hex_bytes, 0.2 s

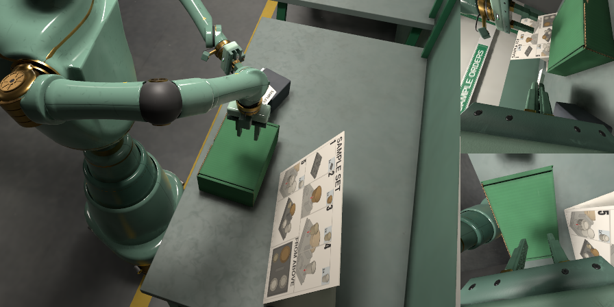R 35 963 721, 0 100 -1, 95 0 -30, 41. L 38 989 966, 54 16 -83, -14 99 10, 0. Base. Camera 1155, -1 83 56, 100 2 0

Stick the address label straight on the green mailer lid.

85881C808800800800A1A9AD7E599E7FF7D87F5FFD800800800
